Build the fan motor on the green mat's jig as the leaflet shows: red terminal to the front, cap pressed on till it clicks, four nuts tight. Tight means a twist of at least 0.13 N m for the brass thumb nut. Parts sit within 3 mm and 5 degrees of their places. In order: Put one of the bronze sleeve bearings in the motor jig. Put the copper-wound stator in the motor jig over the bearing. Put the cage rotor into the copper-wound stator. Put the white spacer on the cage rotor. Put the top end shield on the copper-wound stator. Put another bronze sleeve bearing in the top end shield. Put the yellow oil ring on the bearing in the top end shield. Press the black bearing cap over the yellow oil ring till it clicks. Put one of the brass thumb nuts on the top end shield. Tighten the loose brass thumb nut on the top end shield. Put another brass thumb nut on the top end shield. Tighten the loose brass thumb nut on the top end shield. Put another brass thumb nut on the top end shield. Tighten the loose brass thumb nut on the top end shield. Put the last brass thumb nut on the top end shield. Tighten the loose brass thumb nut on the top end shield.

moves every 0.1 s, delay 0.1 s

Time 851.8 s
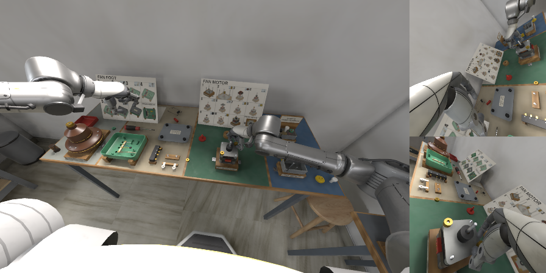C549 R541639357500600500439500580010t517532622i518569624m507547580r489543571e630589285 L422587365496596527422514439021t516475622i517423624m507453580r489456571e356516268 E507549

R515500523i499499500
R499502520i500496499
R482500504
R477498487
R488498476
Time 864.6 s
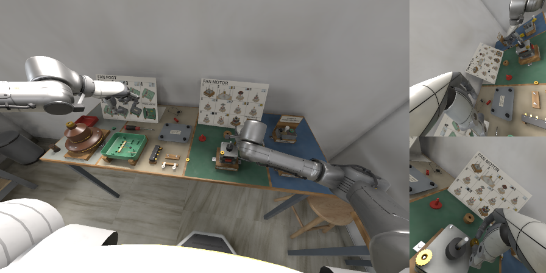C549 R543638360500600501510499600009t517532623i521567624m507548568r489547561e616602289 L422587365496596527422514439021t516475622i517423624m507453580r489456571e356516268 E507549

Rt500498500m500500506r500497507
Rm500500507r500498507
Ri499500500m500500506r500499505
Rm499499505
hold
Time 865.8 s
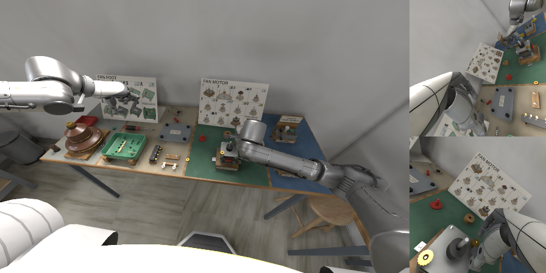C549 R542636360500600500510500600012t516530623i518571624m506547580r489543571e616601290 L422587365496596527422514439021t516475622i517423624m507453580r489456571e356516268 E507549

R501484499
R501490499
R501495499
hold
hold
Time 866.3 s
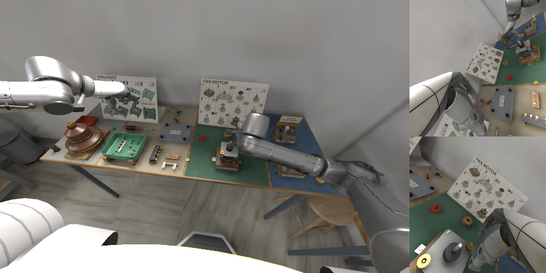C549 R542631360500600500510500600012t516530623i518571624m506547580r489543571e616599292 L422587365496596527422514439021t516475622i517423624m507453580r489456571e356516268 E507549

R509494496502498499500 L491498499500497499500i500501500
R517489493504495499500 L480498499500493498500
R526484489507493499500 L469498498500488498500t500497500i501504499m500500499r500500499
R531481487511491499500e537485470 L460497498501485498500t500499501i500502500m500499500r500501500
R535480486513490499500 L454497499503483498500i500501500m500500501r500501500e495509475
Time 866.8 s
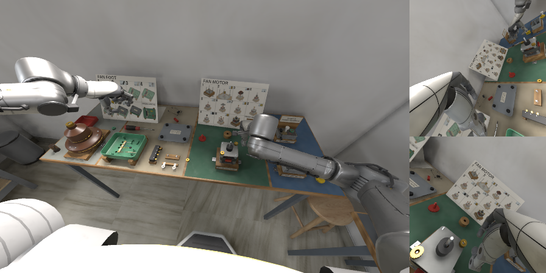C549 R550626357501600508502492600012t516530623i518571624m506547580r489543571e627595283 L413587365495596527431516430018t516474622i518426623m507453580r489456571e353521260 E507549

R535479486514490499500 L452497500504482499500t500497499i500504499m500500499r500500499e496506477
R537478486514490498500 L451498499505481501500t500498500i500501500m500500501r500499500e497506478
R539478486513489496500 L452497500506481502500i500499500m500500501e498506480
R542475485508489494500 L452497499505481501500m500500501r500500501
R544474485503489493500 L451497499504482499500
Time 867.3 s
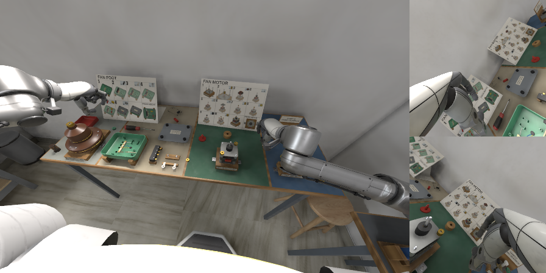C549 R568615352502595531483470594012t516530623i518571624m506547580r489543571e647581260 L387586366487594531457523413016t516472622i518426623m507453581r489456571e351524248 E507549

R545472486500488493500 L449497500503481498500
R544472486498488493500 L448498500502481498500
R545472486495488493500 L448497500503481498500
R545472487493488494500 L448497500503481497500
R545472487493488495500 L450497501500482495500
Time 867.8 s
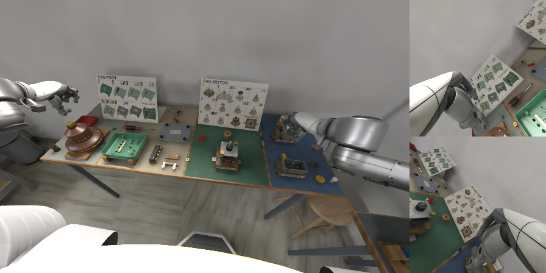C549 R591601345508595529459477588012t516530623i518571624m506547580r489543571e656545240 L359585367480593530490528405016t516472622i518426623m507453581r489457571e351525242 E507549

R544472486494489495500 L452497501497483492500
R539475488497491496500 L454496501495484490500
R530480490499492497500 L455496501494484490500
R520486493500494498500 L455496502494484491500
R513492495500497499500 L456497502495484492500
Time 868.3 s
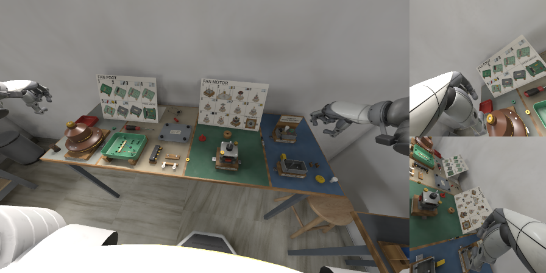C549 R610588339511596525443485581012t516530623i518571624m506547580r489543571e653523227 L335584367489598518522520405016t516472622i518426623m507453581r489457571e351522248 E507549

R506497497 L461497501496485494500
L468497500497488496500
L479497500498492498500
L487497499499495500500
L495498499500497501500
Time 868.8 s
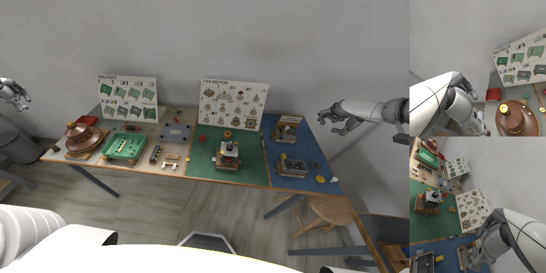C549 R613587338511596525441486580012t516530623i518571624m506547580r489543571e653522226 L318584368495599511544512411016t516472622i518426623m507453581r489457571e352521254 E507549

hold
L501499499
R501499499
hold
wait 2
L506507503500502500500
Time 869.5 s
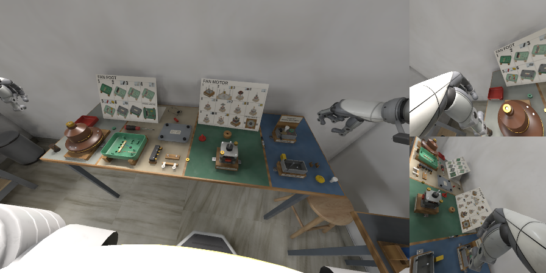C549 R613587339511596525441486580012t516530623i518571624m506547580r489543571e652522226 L317583368494599511545512412016t516472622i518426623m507453581r489457571e352521254 E507549

L511516507500504501500
L516525512501505504500
L519530514504506507500
L520531514506507508500
L519528511507507508500
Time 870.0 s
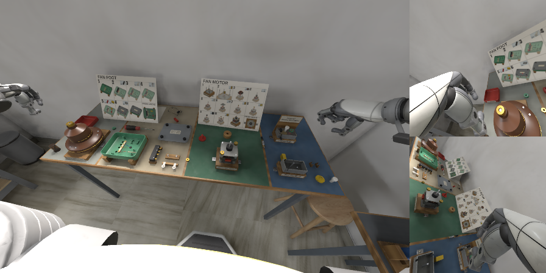C549 R613587339511596525441486580012t516530623i518571624m506547580r489543571e652522226 L323595374488598514537518409016t516472622i518426623m507453581r489457571e352522260 E507549

L519527511507507508500
L522533513506508506500
L525540516504509504500
L526544518502510502500
L525543519500510501500
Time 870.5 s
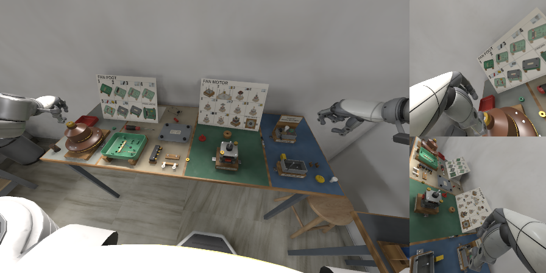C549 R613587339511596525441486580012t516530623i518571624m506547580r489543571e652522226 L334613382479595525521529407016t516472622i518426623m507453581r489457571e353528273 E507549

L524541519497510499500
L523538519495509496500
L521535517491508494500
L518534516488508492500
L515535515487508491500
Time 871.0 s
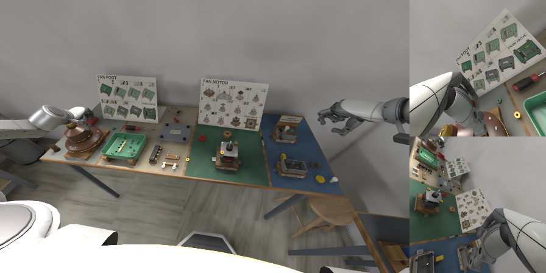C549 R613587338511596525441486580012t516530623i518571624m506547580r489543571e652522226 L346634392488598518507519402016t516472622i518426623m507453581r489457571e356544287 E507549

L511539511487508492500
L508537507491507495500
L504532503495506497500
L501522500498503499500
L501512499
